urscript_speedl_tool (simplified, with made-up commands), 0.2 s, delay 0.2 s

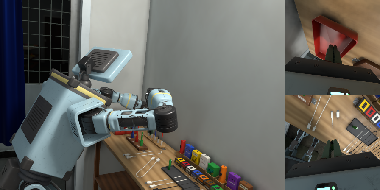R 87 475 1312, 0 100 0, 96 0 -28, 9. L -44 642 1797, -50 86 5, 46 31 -83, 3. Base. Camera 678, 2 21 98, 100 -9 0

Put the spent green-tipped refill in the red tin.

right: speedl(in_tool([0.000, 0.000, 0.000, 0.00, 0.00, 0.00]), a=5)
right: rq_move(255)
left: speedl(in_tool([-0.002, 0.000, -0.001, -0.01, 0.01, 0.00]), a=5)
left: rq_move(214)
set_base([0.000, 0.000, 0.00])
